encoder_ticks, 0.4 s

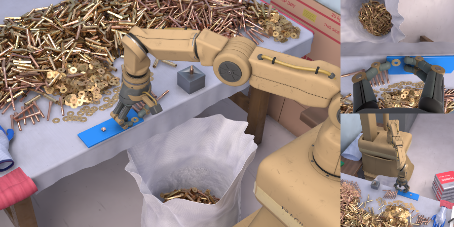R joints 63 79 26 -24 83 -89, 269 -410 5, 3 -8 -100, 100 4 3, 23, tips 0 -19 108, 10 18 109, -10 18 109. Torso joints 103. Camera 783 389 905, -45 -58 -68, -80 60 1
2761,2946,2346,1770,2993,1041,23,0,-19,108,10,18,109,-10,18,109,103

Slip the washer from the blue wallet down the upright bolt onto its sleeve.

2762,2946,2354,1773,2983,1044,14,0,-14,109,10,14,110,-10,13,109,103
